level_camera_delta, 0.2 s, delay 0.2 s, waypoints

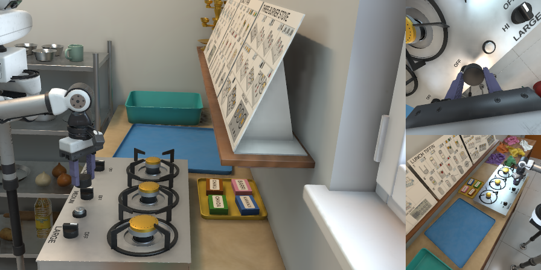R -297 524 1101, 0 100 1, -54 1 -84, 44. Base. Camera 667, 2 33 94, 100 -5 0

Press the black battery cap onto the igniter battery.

R504523435499501500491 B499500500
